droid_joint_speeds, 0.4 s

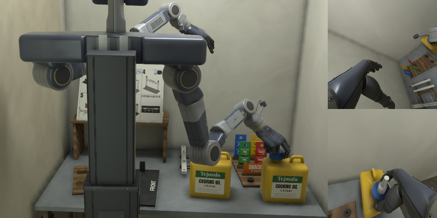R joints 66 23 -25 85 -28 -85 96, 333 -635 207, 30 -26 -92, -66 -75 0, 59, tips 14 8 124, 23 81 125, 7 82 125, -10 43 56, -22 42 51. L joints -43 101 -13 16 26 -67 -40, 561 -319 582, 36 -10 -93, -14 98 -16, 96, tips 15 12 123, 21 -106 124, 4 -106 125, -13 -107 122, -28 -104 102. Torso joints 697. Base. Camera -1290 -114 859, 96 -3 -28, -2 -100 2

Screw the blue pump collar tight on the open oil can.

[0.76, -0.15, -0.01, 0.17, 1.48, 0.80, -2.39, 0.37, 0.001, 0.003, 0.000, 0.000, 0.003, 0.000, 0.000, 0.003, 0.000, 0.001, -0.009, 0.015, 0.001, -0.004, 0.015, 0.00, 0.01, 0.00, -0.04, 0.00, 0.02, -0.01, 0.00, 0.000, 0.000, 0.000, 0.000, 0.000, 0.000, 0.000, 0.000, 0.000, 0.000, 0.000, 0.000, 0.000, 0.000, 0.000, 0.000, 0.000, 0.000, 0.000]
